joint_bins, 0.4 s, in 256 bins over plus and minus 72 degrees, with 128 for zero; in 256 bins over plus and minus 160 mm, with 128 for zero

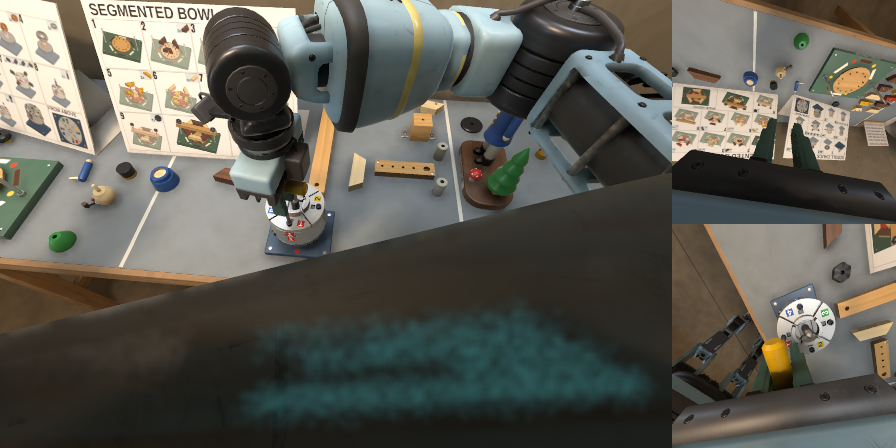R joints 99 16 -84 107 88 -96 -149, 371 -6 176, -1 0 -100, 87 -49 -1, 18. L joints 147 77 -118 122 81 -72 25, 467 380 315, 58 -1 -82, 30 94 19, 21. Torso joints 495. Base. Head -15 60. Camera 108 -17 542, 48 -13 -87, -26 -97 0

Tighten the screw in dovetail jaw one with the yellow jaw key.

127 128 128 127 128 127 198 0 128 128 128 128 128 128 128 50 128 128 128 128 128 128
